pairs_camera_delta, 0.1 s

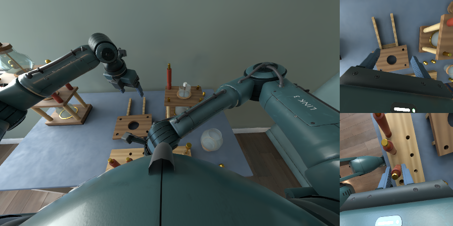R -86 181 418, -35 60 72, 1 -77 64, 28. L -172 -94 510, 8 43 90, 96 22 -19, 84. Base. Head -3 50. Camera 533, 0 -64 -77

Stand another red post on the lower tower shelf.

R: grip=-12
